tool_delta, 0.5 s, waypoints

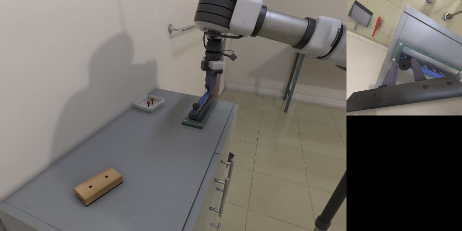R 171 340 898, 0 100 0, 26 0 -96, 34. Base. Camera 419, 2 48 88, 100 -3 0

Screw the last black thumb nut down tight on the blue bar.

R500500500500500436466 B500500500
